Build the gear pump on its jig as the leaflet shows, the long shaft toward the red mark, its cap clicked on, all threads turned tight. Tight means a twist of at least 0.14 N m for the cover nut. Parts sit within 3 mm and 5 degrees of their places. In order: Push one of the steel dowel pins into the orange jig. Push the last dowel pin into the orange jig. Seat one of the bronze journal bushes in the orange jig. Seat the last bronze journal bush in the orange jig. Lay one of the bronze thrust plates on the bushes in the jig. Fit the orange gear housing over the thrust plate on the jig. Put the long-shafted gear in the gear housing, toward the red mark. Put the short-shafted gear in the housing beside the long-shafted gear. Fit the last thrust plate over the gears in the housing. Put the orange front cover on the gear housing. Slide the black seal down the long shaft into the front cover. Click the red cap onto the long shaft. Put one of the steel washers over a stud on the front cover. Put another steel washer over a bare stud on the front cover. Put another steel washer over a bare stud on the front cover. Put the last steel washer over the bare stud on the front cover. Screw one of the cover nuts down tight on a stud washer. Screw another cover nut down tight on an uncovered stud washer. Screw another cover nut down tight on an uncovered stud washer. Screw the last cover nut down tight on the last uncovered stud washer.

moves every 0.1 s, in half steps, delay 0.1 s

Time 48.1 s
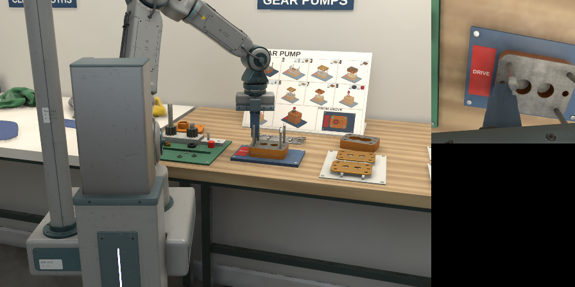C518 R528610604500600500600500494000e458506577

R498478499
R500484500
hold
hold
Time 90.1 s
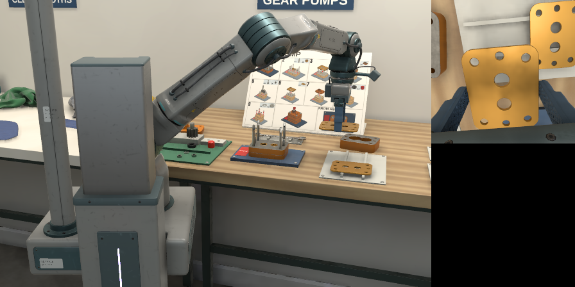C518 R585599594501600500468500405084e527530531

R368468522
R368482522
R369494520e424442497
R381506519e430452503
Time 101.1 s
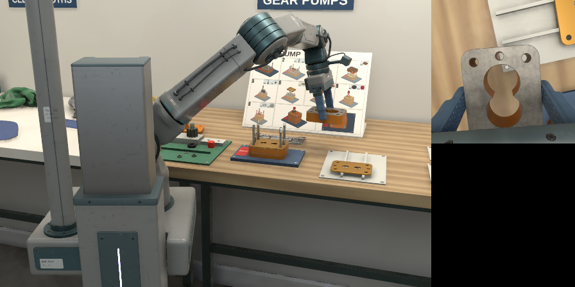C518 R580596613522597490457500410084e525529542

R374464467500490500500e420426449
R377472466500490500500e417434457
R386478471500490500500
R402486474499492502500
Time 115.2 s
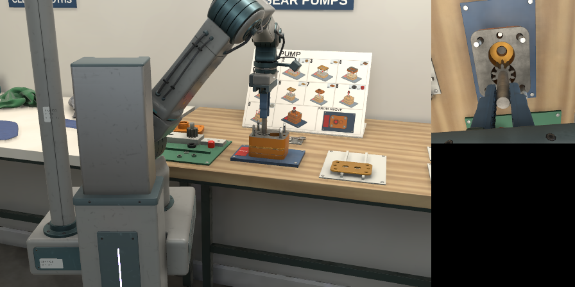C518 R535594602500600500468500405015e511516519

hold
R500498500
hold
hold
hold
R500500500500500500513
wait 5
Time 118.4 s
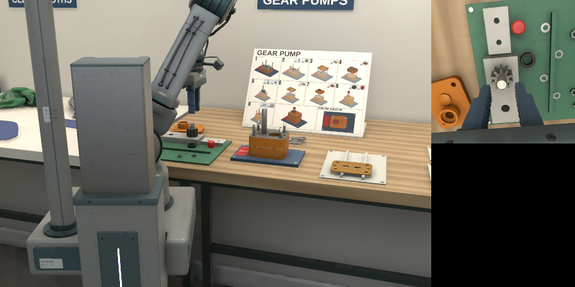C518 R481599634500600499468499405028e499509553

Re506504507
hold
hold
R500500500
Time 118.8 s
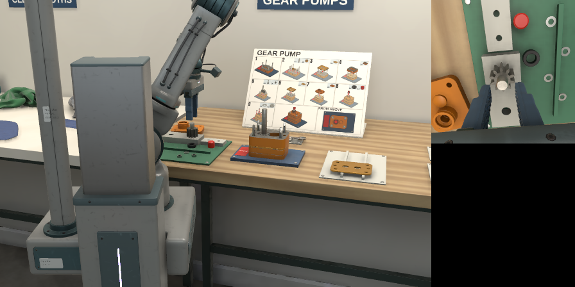C518 R480604634500600500468500405028e500510555

R500502500
R500514500
R499528502
R499536502
R500534500
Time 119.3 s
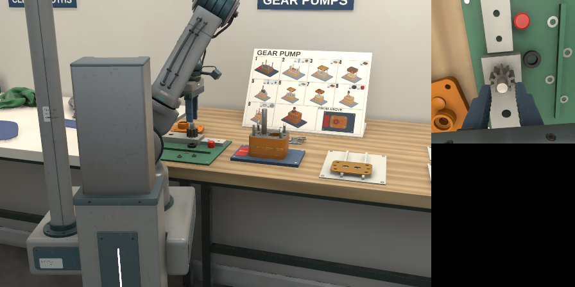C518 R480606634500600500468500405028e501511557

R500522500
hold
hold
R500500500
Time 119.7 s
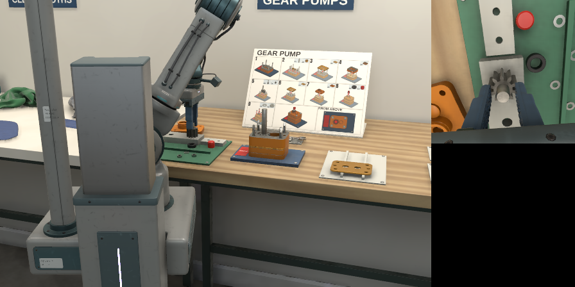C518 R479611634500600500468500405028e502513559

hold
R500500500500500500472
hold
hold
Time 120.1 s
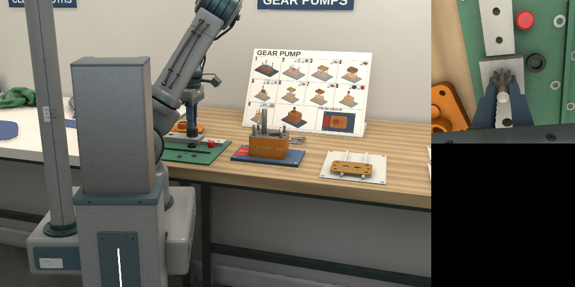C518 R479611634500600500468500405015e502513559

hold
R500492500
R500476500
R503456499
R507436494
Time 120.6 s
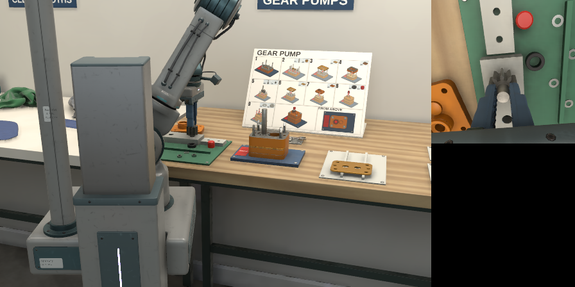C518 R479608634499600500468500405015e501512558

R519424489500498500500
R541414475500494500500e491484443
R564414462500490500500e499488431
R585418451500488500500e506494426
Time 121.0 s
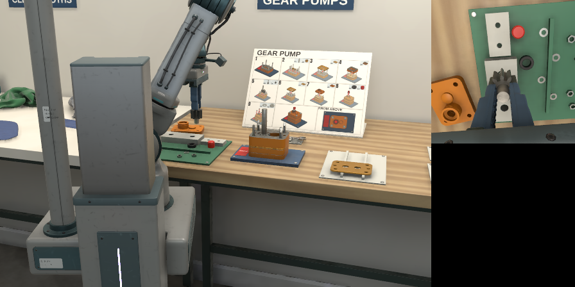C518 R485593631500600500470500404015e499508550

R595428443498486499500e512500426
R601438439498484499500e518508429
R607448437500484500500e522514433
R609456436500484500500e527520438
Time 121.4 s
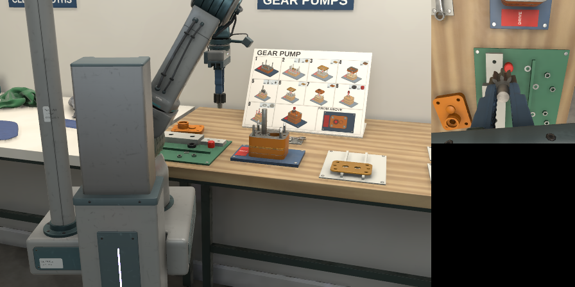C518 R505579620500600500480500402015e501508535

R613464434500484500500e532526442
R613474434500484500500e533528449
R607486437498486499500e532530455
R594500445498486499500
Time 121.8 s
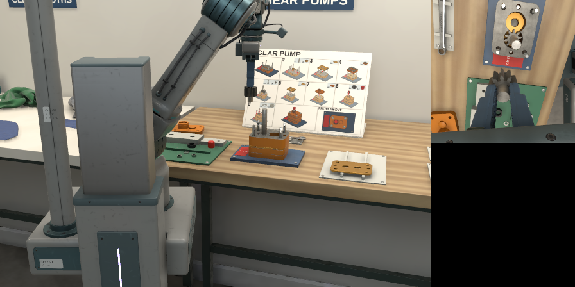C518 R528572607499600500491500400015e507513522

R574516455498490499500
R548532472500492500500
R526546486
R511564496
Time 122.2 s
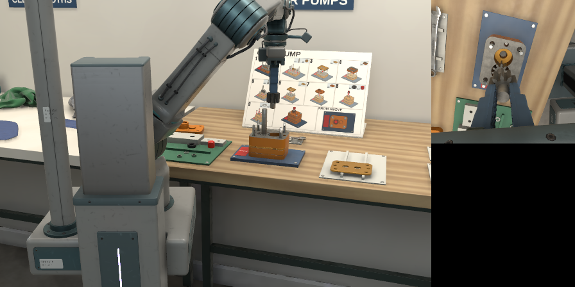C518 R541576600499600500498500400015e513518517

R501574498e521520492
R498578499e525522494
R500572500e521520497
R500554500e515516501
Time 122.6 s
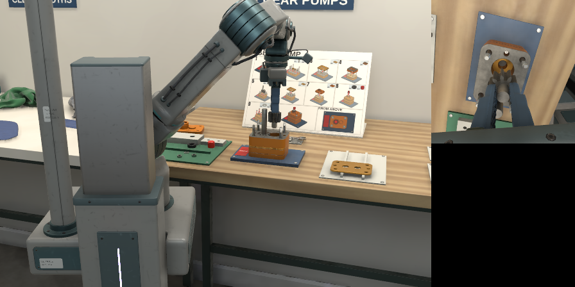C518 R542591599499600500498500400015e517522515

R500534500
hold
hold
hold
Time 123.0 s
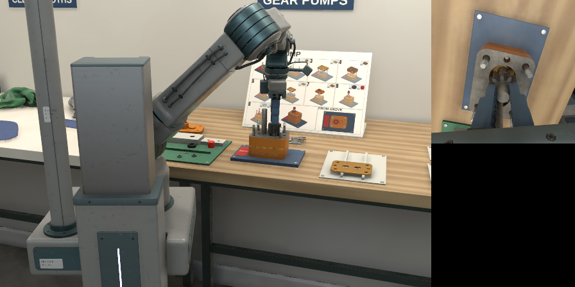C518 R542598599499600500498500400015e519525515

R498498499
hold
R499502502
R501506503
R502510501
R500510500
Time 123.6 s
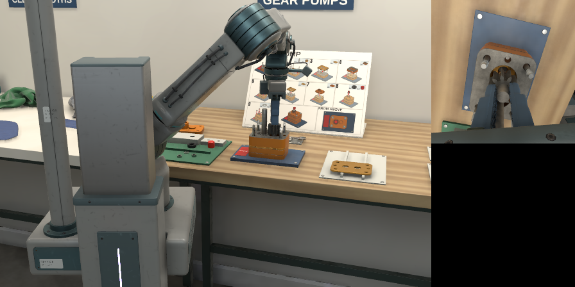C518 R542599600499600500498500400015e519525516

R500510500
R500510500
R498510499
R498510499
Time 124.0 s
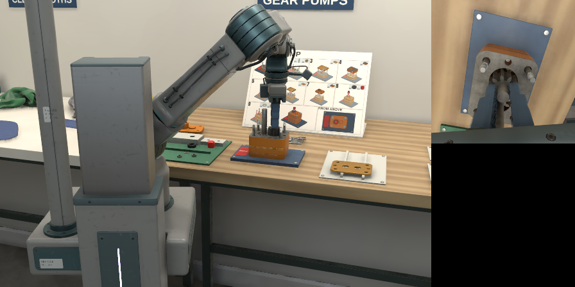C518 R542601600499600500498500400015e520525516

R500510500
R500510500500500500500
R500510500
R498510499
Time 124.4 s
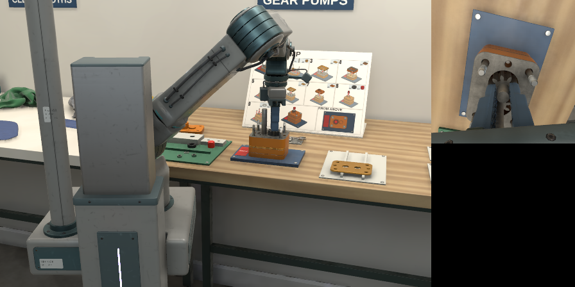C518 R542603600500600500498500400015e521526516

R498510499
R500510500
R500510500
R500508500
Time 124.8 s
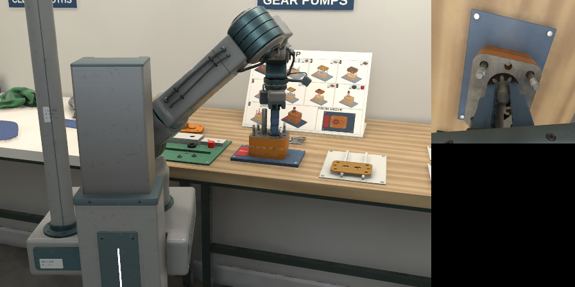C518 R542606600500600500498500400015e521526516

R500506500
hold
hold
R500498500
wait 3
R500500500500500500510
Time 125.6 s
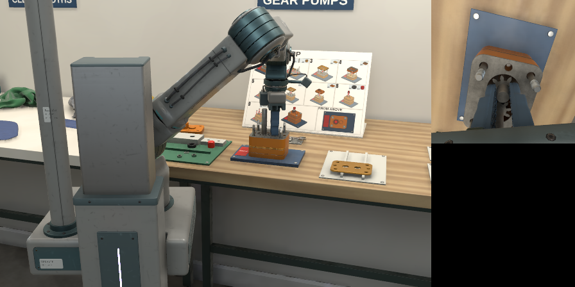C518 R542606600500600500498500400015e521527516

R500500500500500500508
hold
hold
R500498500
R500488500
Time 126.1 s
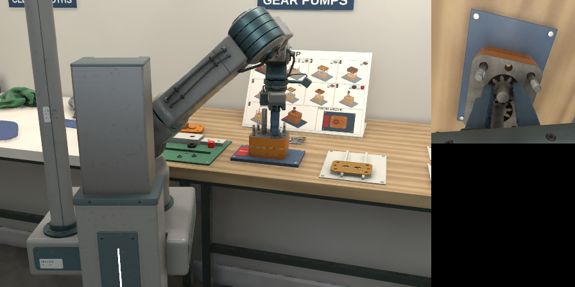C518 R542606600500600500498500400023e521527516

R498478499
R498466499
R500462500
R500468500
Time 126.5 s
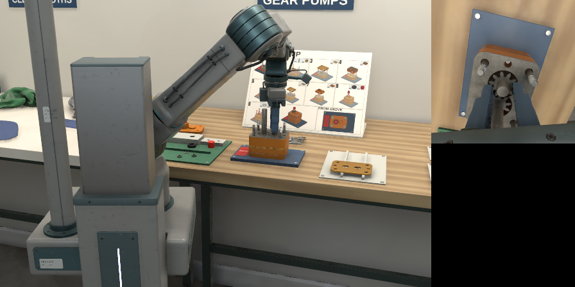C518 R542602600500600500499500400023e520525516

R500478500
R500488500
hold
hold
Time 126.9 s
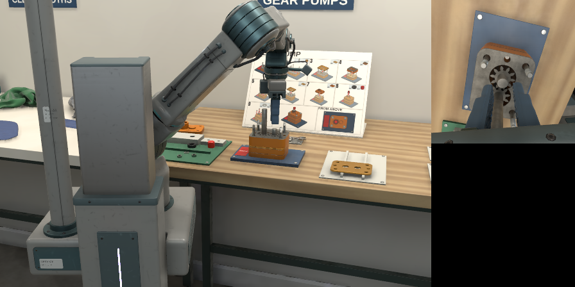C518 R542597599500600500498500400023e518523516

hold
R500484500500500500540
R503470499500500500540
R517470488500504500540
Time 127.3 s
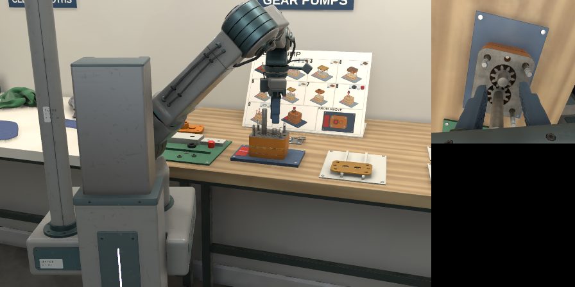C518 R542595600500600500498500400053e518523516

R533484476500506500532e502506486
R557500463500510500500e510516478
R573512452500514500500e514522475
R592524441500518500500e516526475
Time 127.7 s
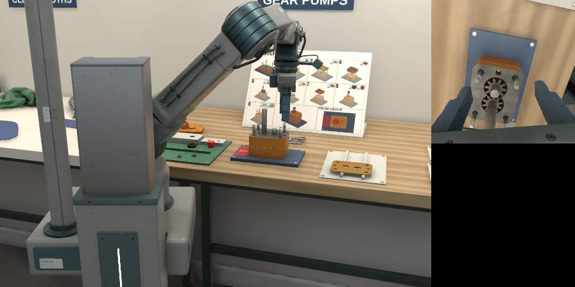C518 R550593594500600500493500400090e518524513

R601530435500518500500e521532474
R606538430500520500500e526538477
R605544432498520499500e529542480
R599552434499518497500
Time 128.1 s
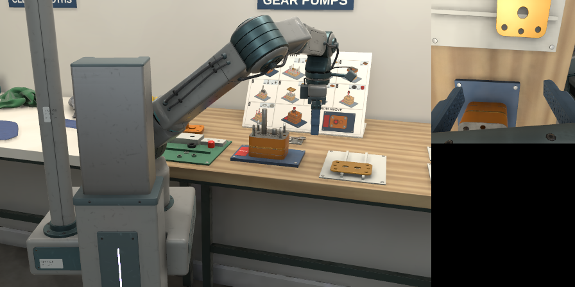C518 R571600582499600500480500402095e522530508

R592556439499516497500
R574556451500514500500
R556552465500510500500
R533542480501506498500
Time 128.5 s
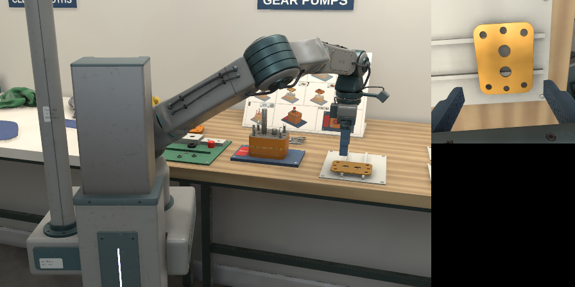C518 R588611571499600500469500405095e529539506

R517532488499504497500
R504518495
hold
hold
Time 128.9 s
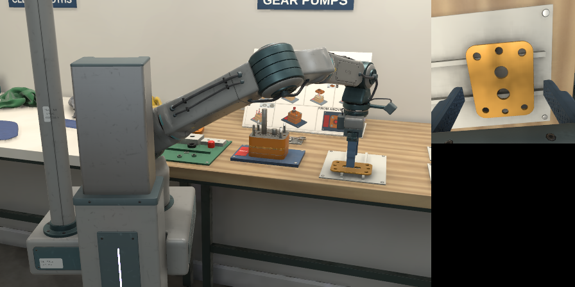C518 R592616569500600500467500406095e531543506

hold
hold
R500512500
R500524500
R500530500
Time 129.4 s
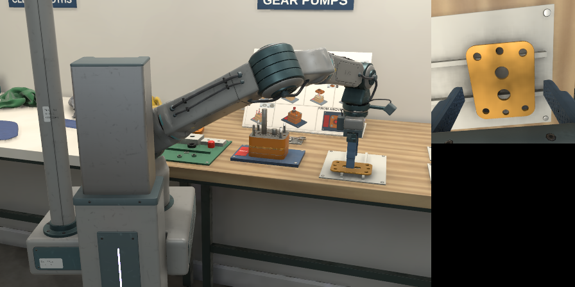C518 R592618569500600500467500406095e531544506

R500526500
hold
hold
hold
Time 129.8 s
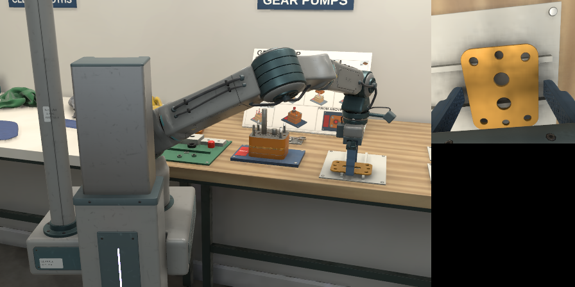C518 R592622569500600500467500406095e532546506

R500500500
hold
R500500500500500500460
R500500500500500500460
R500500500500500500460
R500500500500500500490
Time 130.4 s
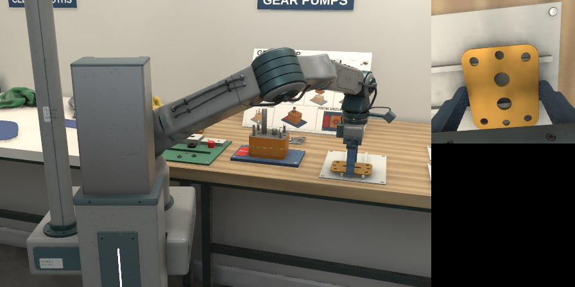C518 R592622569500600500467500406083e532546506

R500490500500500500490
R499474502500500500490
R496452505
R489432508
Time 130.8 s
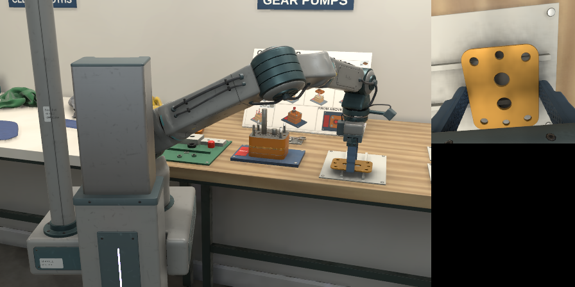C518 R592619569500600500467500406084e532545506

R476416513
R460404523
R442406535e467450509
R428414546500498500500
